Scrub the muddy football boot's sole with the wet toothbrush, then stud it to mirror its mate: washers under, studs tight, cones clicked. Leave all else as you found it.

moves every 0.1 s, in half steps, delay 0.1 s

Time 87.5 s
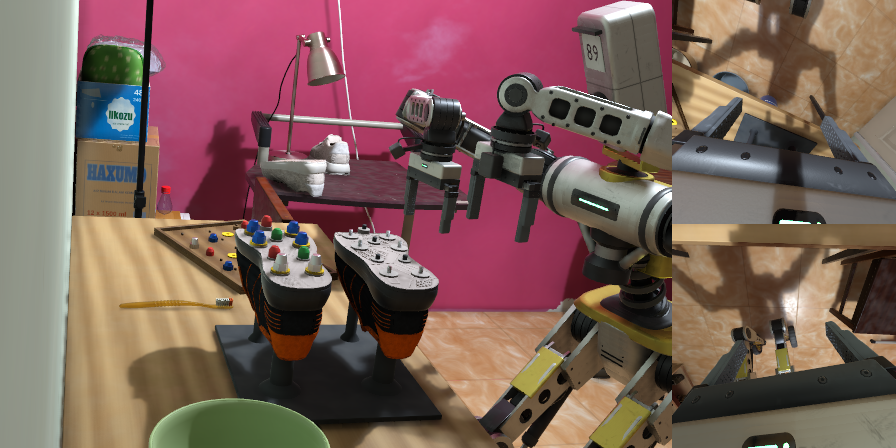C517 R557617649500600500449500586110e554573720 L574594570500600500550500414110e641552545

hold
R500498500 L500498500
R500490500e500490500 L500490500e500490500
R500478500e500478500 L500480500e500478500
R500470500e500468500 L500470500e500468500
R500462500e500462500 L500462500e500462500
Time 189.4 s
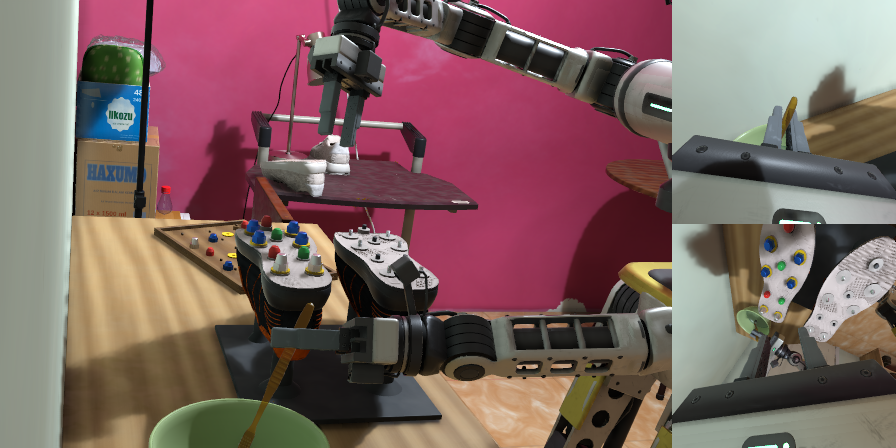C517 R505559536493588454565539565040e556520616 L493600460400503493495547588007e618586468

L520438528489514500500e516548553
L539432550480520500500
L556440568474524500500
L564454584474526500500
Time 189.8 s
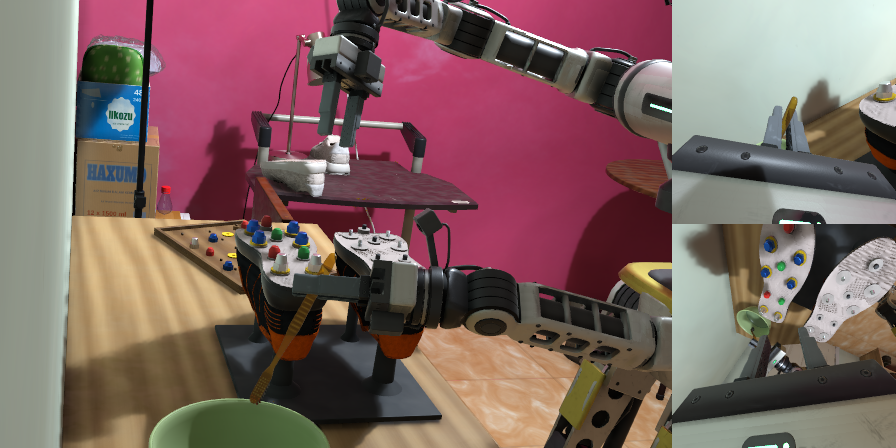C517 R505559536493588454565539565040e556521616 L499586468400503505506557582007e623596477

L566464594475528502500
L567468597476530505500
L569474597476532505500
L571478598476532505500
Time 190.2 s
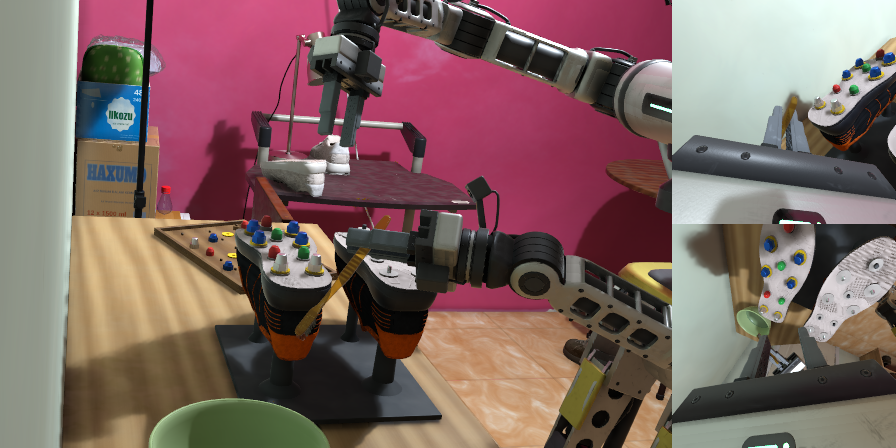C517 R505559536493588454565539565040e556521616 L513578488403505524520572566007e634599474

L570484600476530505500
L572492601477530508500
L572498601479530508500
L573504599478530510500
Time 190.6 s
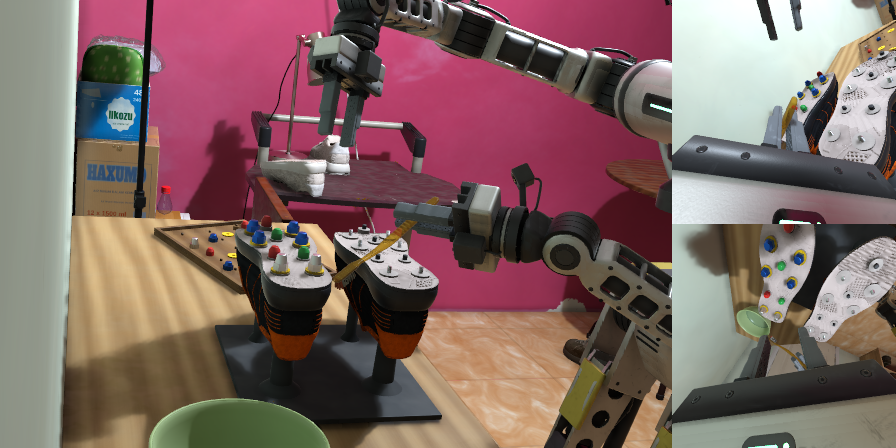C517 R505559536493588454565539565040e556521616 L529575509410507543528584546007e643598469

L573510597480532511500
L575516598480532511500
L573520597481530514500
L574520595481530514500
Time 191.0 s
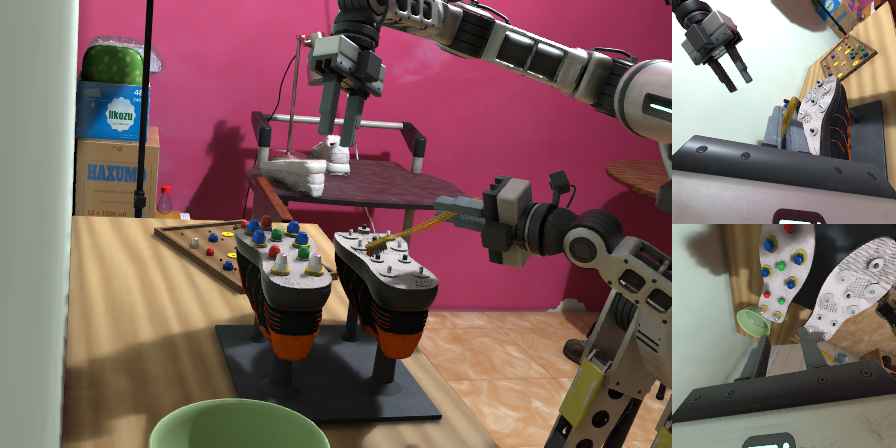C517 R505559536493588454565539565040e556521616 L545577530421508561529592525007e648596465

L568520589483528514500
L562520579486526513500
L547526557489520510500
L531534535492514508500
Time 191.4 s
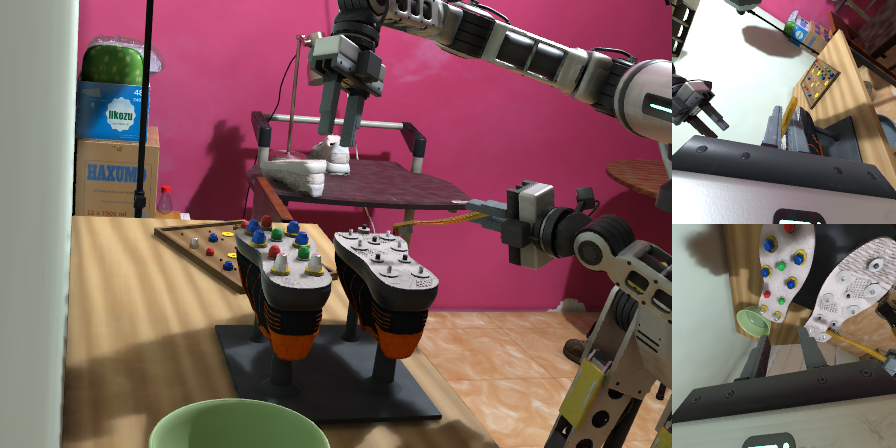C517 R505559536493588454565539565040e556521616 L559582549434508574522597509007e650596465

L514540517497508503500
L502542505
L500536500
L498526499
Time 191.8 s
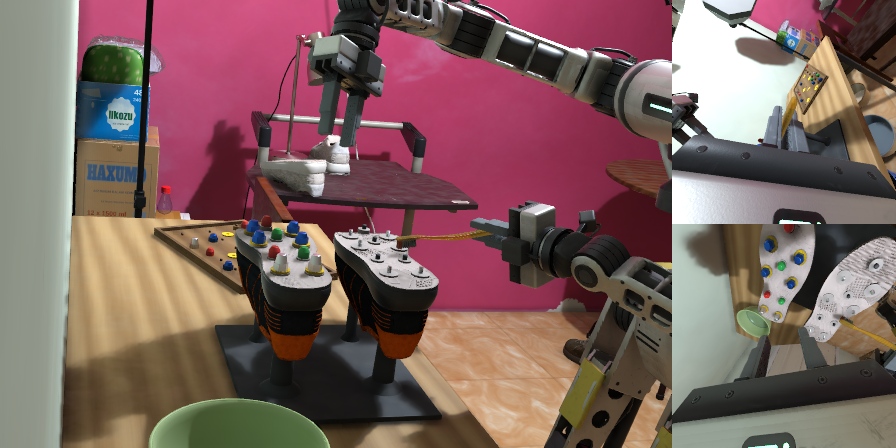C517 R505559536493588454565539565040e556521616 L562590552437509577520598506007e650594462

L466514492
L427508482e430468481
L403504471e424472493
L408502471e443496515
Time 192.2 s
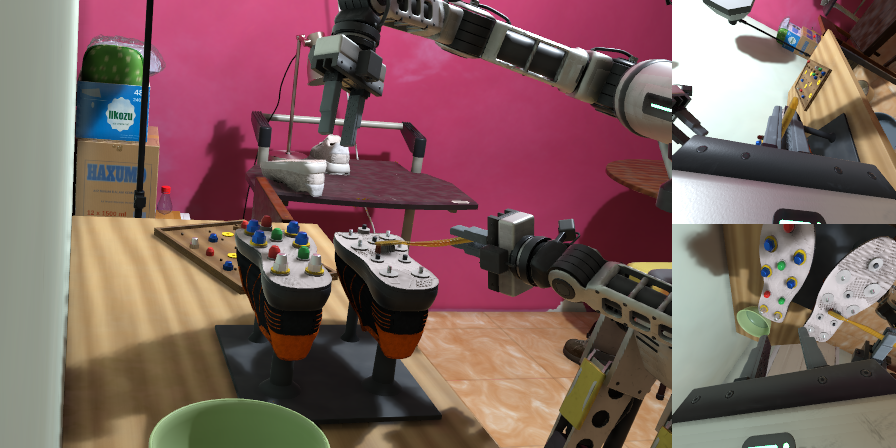C517 R505559536493588454565539565040e556520616 L552593549437508577519598505008e642590459

L474502491e483498504
L553504514e532498488
L599504528e571518496
L605502530e588534514
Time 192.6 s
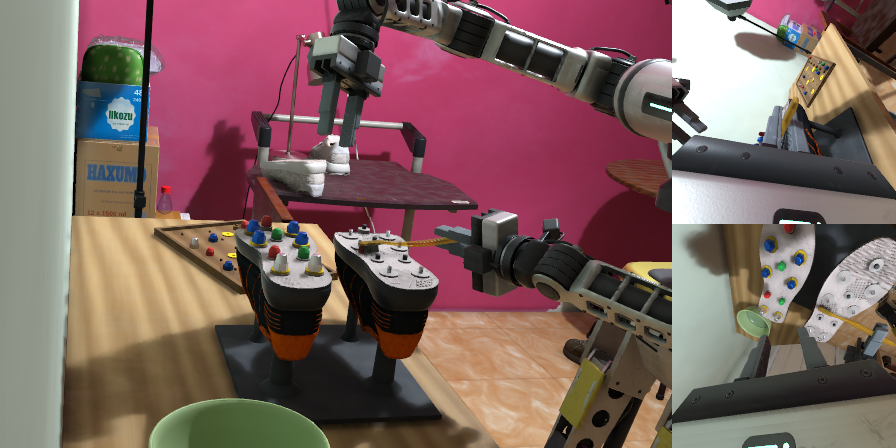C517 R505559536493588454565539565040e556520616 L551593549437508577519598505008e639589459

L535500509e531510505
L453500488e449472482
L405502474e420470487
L400502470e439496515
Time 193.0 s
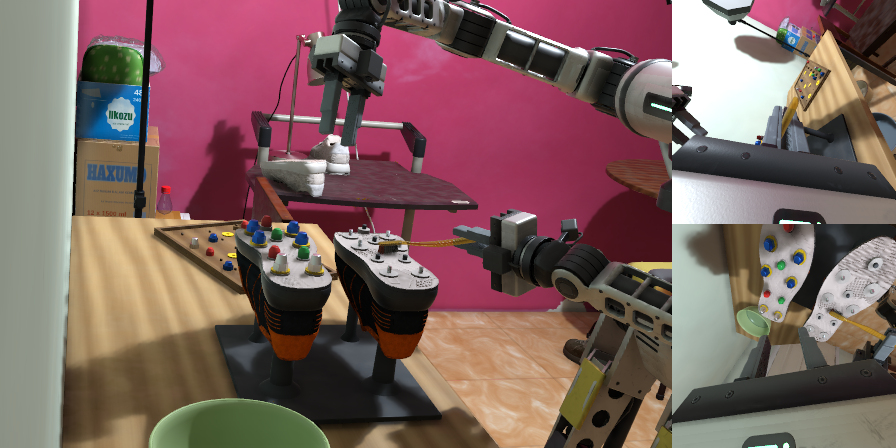C517 R506559536493588454565539565040e556520616 L553593549437508577519598505008e643590459

L462500488e481502509
L544502510e522492484
L592502525e563510490
L603502529e586534513
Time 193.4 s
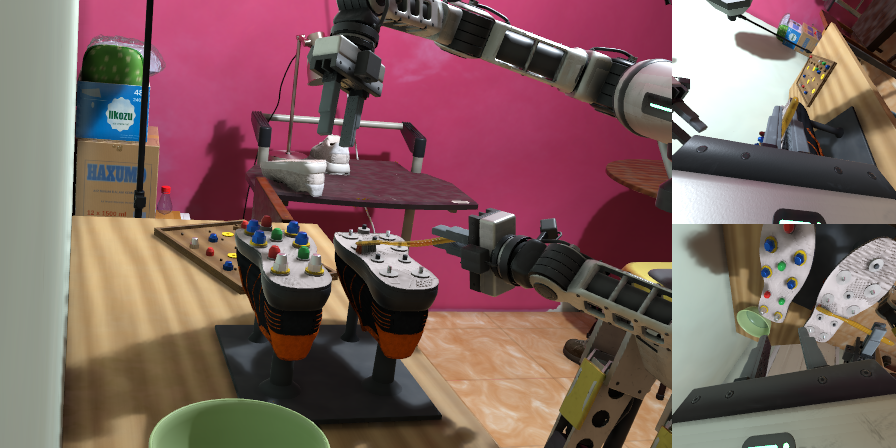C517 R505559536493588454565539565040e556520616 L550593549437509577519598505008e638589460

L574500521e571530518
L534500508
hold
L504502502
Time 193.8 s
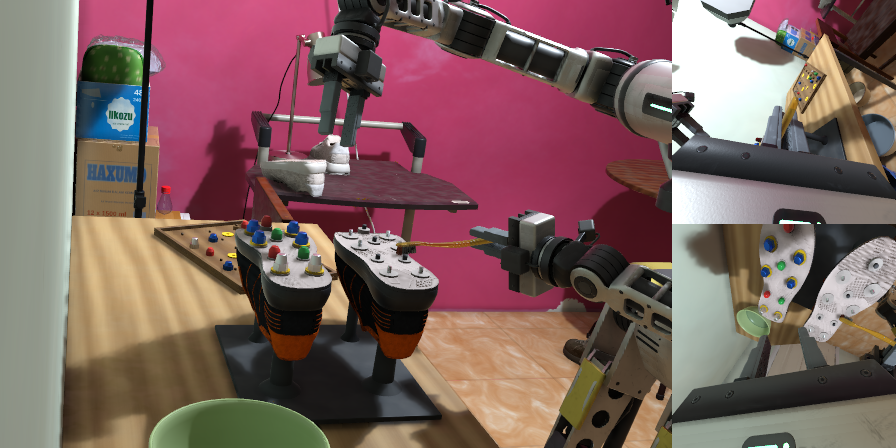C517 R506559536493588454565539565040e556521616 L562593552437508577519598505007e651594462

hold
hold
hold
L460502491501502498500
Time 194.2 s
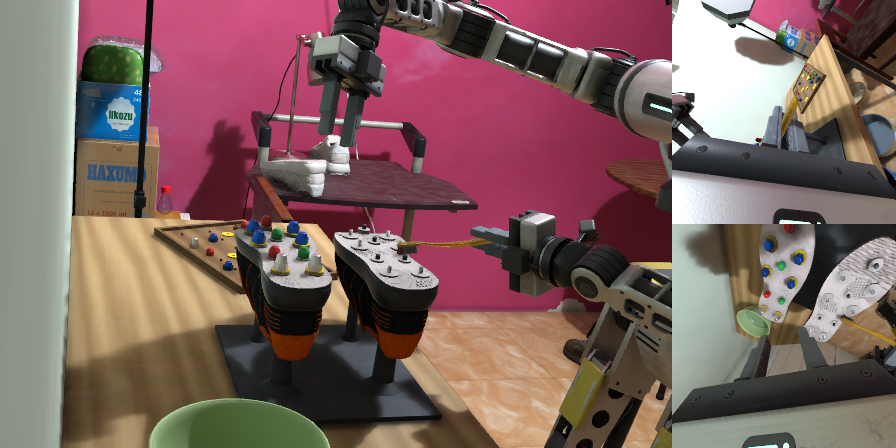C517 R505559536493588454565539565040e556521616 L563593552437508577519598505007e651594462

L419502480e417462475
L395502470e424480500
L410502472
L485500494
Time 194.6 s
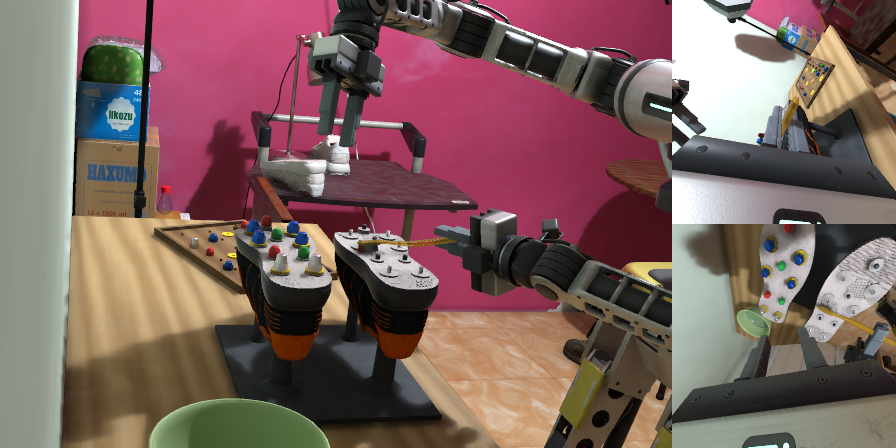C517 R505559536493588454565539565040e556520616 L546593548438508578519598505008e639590460

L563502514
L602502527
L594500525
L518500508
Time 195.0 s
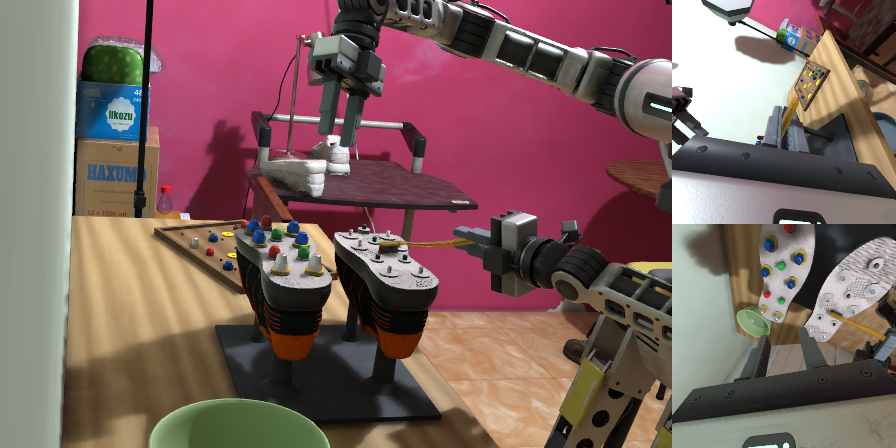C517 R506559536493588454565539565040e556520616 L558593551437508577519598505008e644590459

L440500487e438470482
L405502474e423472491
L406502470e448502519
L464500487e486506513
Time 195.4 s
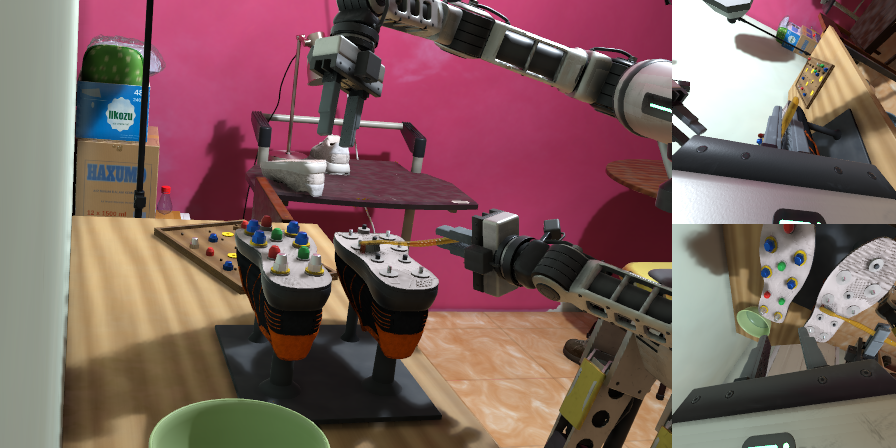C517 R505559536493588454565539565040e556520616 L547593548438508578519598505008e638588458

L544502510e525496487
L594502525e562508488
L607502529
L552500516
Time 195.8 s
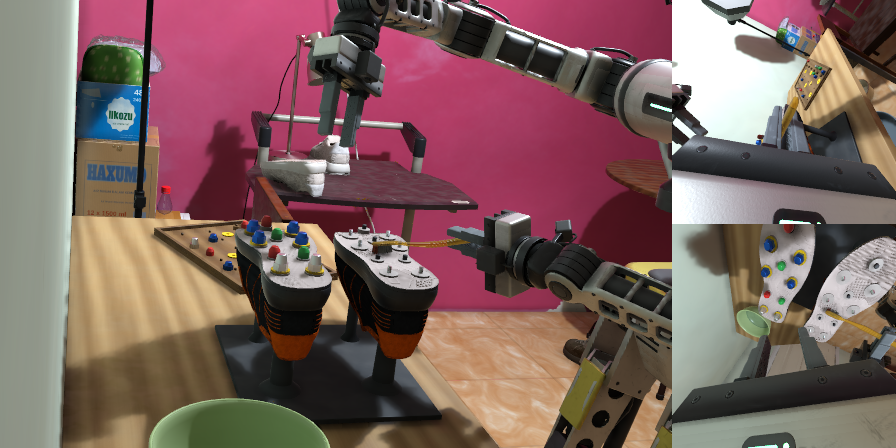C517 R506559536493588454565539565040e556520616 L556593550437508577519598505008e642590459

L466500494
L410502476e419466485
L398502469e436492512
L443500482
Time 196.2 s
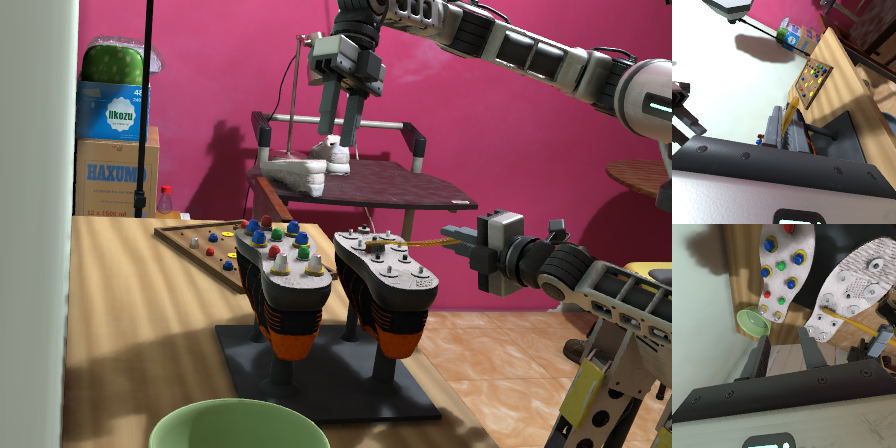C517 R505559536493588454565539565040e556520616 L548593548438508578519598505008e639589459

L523502503
L582502522e549498482
L605502530e582524503
L574500521
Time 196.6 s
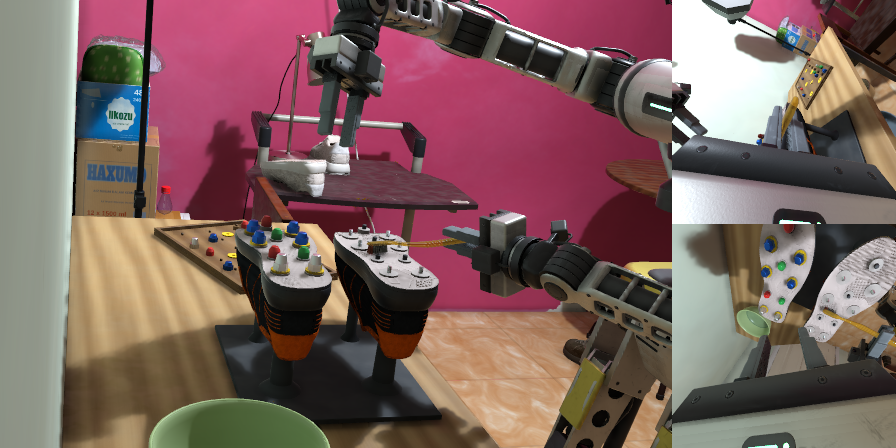C517 R505559536493588454565539565040e556520616 L555593550437508577519598505008e641589459

L494500499
L424502480e429470482
L397502471e429486504
L423500476
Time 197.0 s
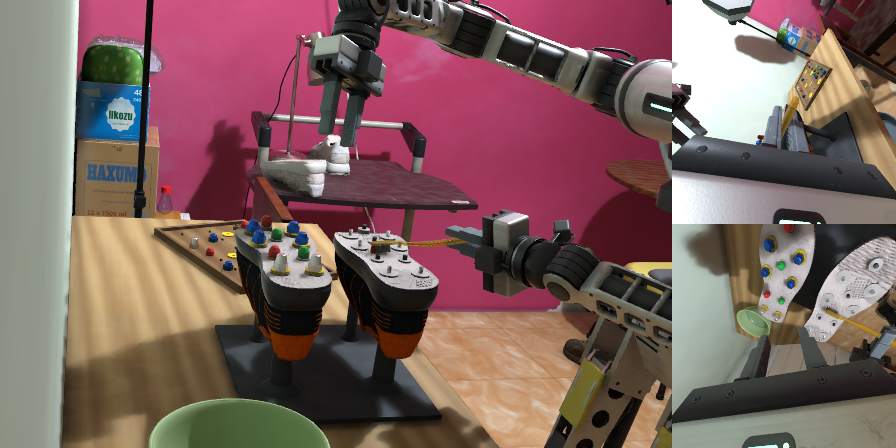C517 R505559536493588454565539565040e556521616 L550593549438508578519598505008e641589459

L505500498
L575502519e545498482
L605502528e579520499
L584500523
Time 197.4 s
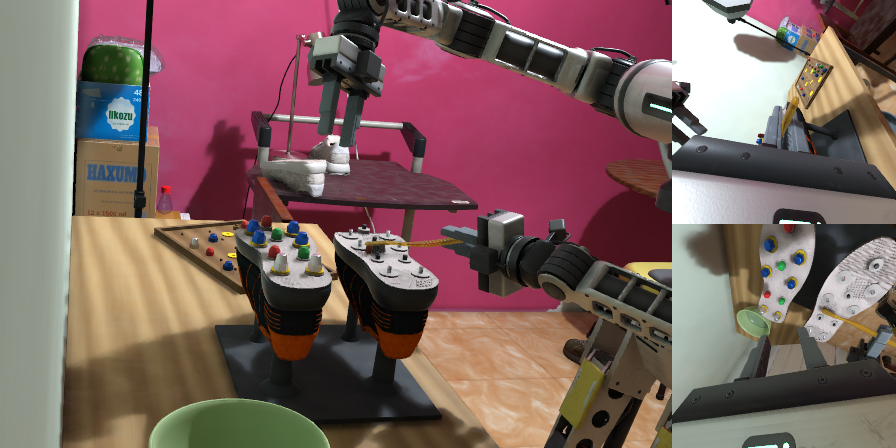C517 R505559536493588454565539565040e556520616 L554593550437508578519598505008e640590459

L503500503
L427502482e432472486
L395502470e424484504
L420500474
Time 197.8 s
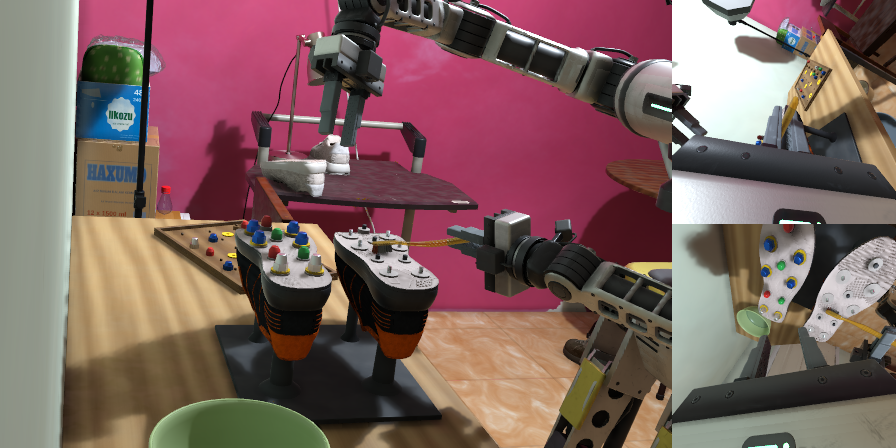C517 R505559536493588454565539565040e556520616 L550593549437508578519598505008e642590460

L503502499
L575502519
L607502529
L584500523
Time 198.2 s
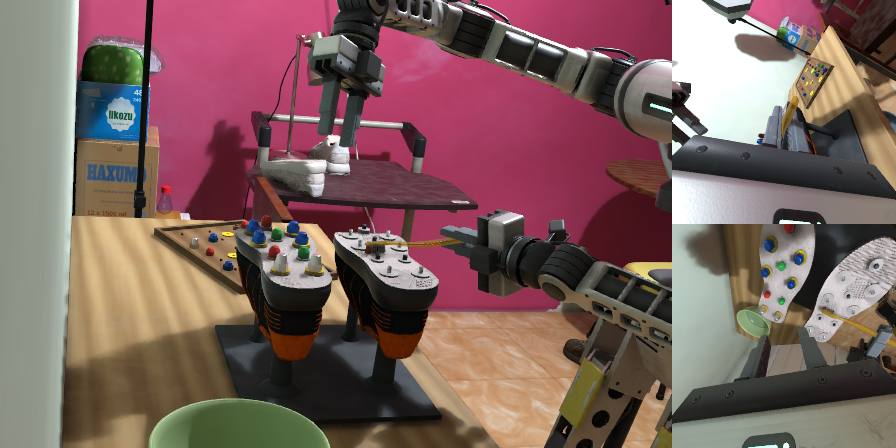C517 R505559536493588454565539565040e556521616 L554593550437508577519598505008e640590459

L501500503
L429502482e429466482
L403502473e426480499
L415500474e455506524
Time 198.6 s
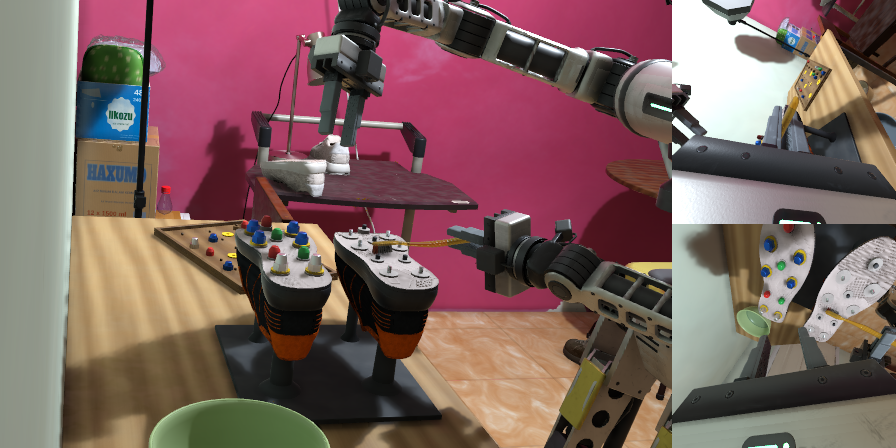C517 R505559536493588454565539565040e556520616 L550593549437508578519598505008e641589458

L482500492
L554502512e527488479
L592504525e559508489
L599502528e581532513
